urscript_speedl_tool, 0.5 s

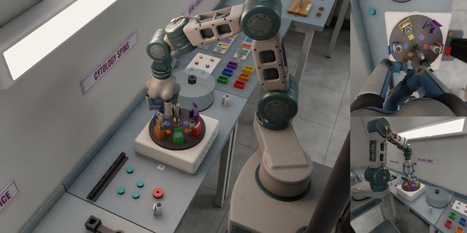R -47 870 920, 0 100 0, 33 0 -94, 14, tips 0 -16 157, -23 0 96, 0 16 157, 16 0 128. Base. Camera 1055, -1 69 72, 100 1 0

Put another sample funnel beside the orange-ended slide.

speedl(in_tool([-0.012, 0.002, 0.021, -0.01, -0.02, -0.04]), a=5)
rq_move(255)
set_thumb([0.000, 0.000, 0.000])
set_index([0.000, 0.000, 0.000])
set_middle([0.000, 0.000, 0.000])
set_ring([0.000, 0.000, 0.000])
set_base([0.000, 0.000, 0.000])
